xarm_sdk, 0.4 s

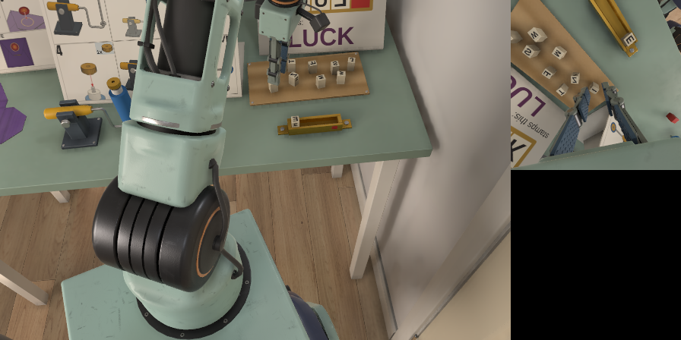R 460 -301 897, 7 8 -99, -71 70 0, 28. Base. Camera -209 -38 1560, 55 -15 -82, -37 -92 -8
arm.set_servo_cartesian([459.6, -300.7, 897.1, 179.8, 6.4, -134.4])
arm.set_gripper_position(173)
base.move(0.0, 0.0, 0.0)

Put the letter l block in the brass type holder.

arm.set_servo_cartesian([521.1, -305.3, 885.0, 179.9, 9.9, -148.5])
base.move(0.0, 0.2, 0.0)
